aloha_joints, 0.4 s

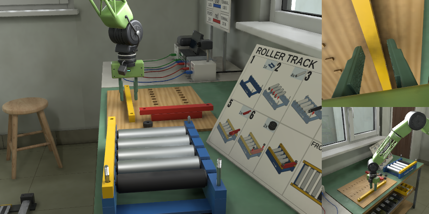R joints -14 59 86 0 36 135, 952 227 28, 0 0 -100, -86 52 0, 38. Torso joints 699. Base. Camera 248 -837 434, 59 74 -32, 78 -63 -2
[-0.249, 1.026, 1.493, 0.002, 0.623, 2.361, 0.37, 0.699, 0.000, 0.000, 0.000]

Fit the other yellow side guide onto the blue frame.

[-0.249, 1.040, 1.492, 0.002, 0.608, 2.361, 0.37, 0.699, 0.000, 0.000, 0.000]
